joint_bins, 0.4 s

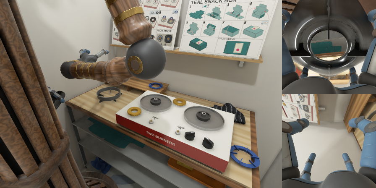R joints -69 -33 7 114 -81 -64 -40, 475 -92 1123, 99 -3 -14, -8 71 -70, 150, tips 0 -85 179, 84 0 179, 0 84 179, -84 0 179. L joints -5 -47 -6 128 1 -72 -71, 219 166 945, 14 -10 -98, -17 98 -12, 195, tips 0 126 167, 127 0 167, 0 -127 167, -127 0 167. Torso joints 684. Base. Camera -374 -473 1362, 88 11 -47, 12 -99 -1

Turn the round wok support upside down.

127 127 129 132 130 128 125 196 128 128 128 128 128 128 128 128 128 128 128 128 128 124 127 145 127 114 128 255 128 128 128 128 128 128 128 128 128 128 128 128 102 128 128 128
